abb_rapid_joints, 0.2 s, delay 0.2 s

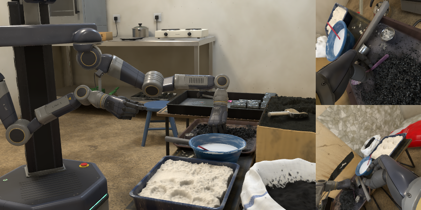R joints -71 26 0 87 -37 -44 120, 342 341 205, 11 97 -22, 99 -13 -7, 14, tips 15 27 125, 15 67 125, 7 43 74, -10 40 66, -21 39 60. L joints 73 67 -34 25 56 -91 -118, 362 682 28, -1 27 -96, -55 80 23, 8, tips 15 -34 124, 24 -57 126, 6 -56 125, -10 -42 56, -22 -41 51. Torso joints 183. Camera 1610 -148 538, -89 39 -24, 41 91 -3
T_ROB_R: MoveAbsJ [-70.7,26.5,-0.3,87.5,-36.7,-44.2,119.7], vmax, fine, tool0;
T_ROB_R: g_MoveTo 13.6;
T_ROB_R: Set_thumb [14.8,26.7,124.6];
T_ROB_R: Set_index [15.1,67.0,125.3];
T_ROB_R: Set_middle [6.5,43.5,73.9];
T_ROB_R: Set_ring [-9.8,39.9,66.2];
T_ROB_R: Set_little [-21.2,38.8,59.7];
T_ROB_L: MoveAbsJ [72.7,67.0,-34.5,24.9,55.8,-91.4,-117.9], vmax, fine, tool0;
T_ROB_L: g_MoveTo 7.7;
T_ROB_L: Set_thumb [14.7,-33.8,124.3];
T_ROB_L: Set_index [23.7,-56.6,125.8];
T_ROB_L: Set_middle [5.9,-56.4,124.7];
T_ROB_L: Set_ring [-9.7,-41.6,56.3];
T_ROB_L: Set_little [-21.6,-41.5,50.8];
Set_torso [183.0];

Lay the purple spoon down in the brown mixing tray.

T_ROB_R: MoveAbsJ [-70.7,26.5,-0.3,87.4,-36.7,-44.2,119.7], vmax, fine, tool0;
T_ROB_R: g_MoveTo 13.5;
T_ROB_R: Set_thumb [14.6,26.7,124.6];
T_ROB_R: Set_index [15.0,66.7,125.3];
T_ROB_R: Set_middle [6.5,43.8,73.3];
T_ROB_R: Set_ring [-9.8,39.9,66.1];
T_ROB_R: Set_little [-21.3,39.2,59.3];
T_ROB_L: g_MoveTo 29.5;
T_ROB_L: Set_thumb [14.7,-24.1,124.3];
T_ROB_L: Set_index [23.7,-69.6,125.8];
T_ROB_L: Set_middle [6.0,-68.6,124.7];
T_ROB_L: Set_ring [-9.6,-39.8,64.0];
T_ROB_L: Set_little [-21.7,-39.3,56.9];
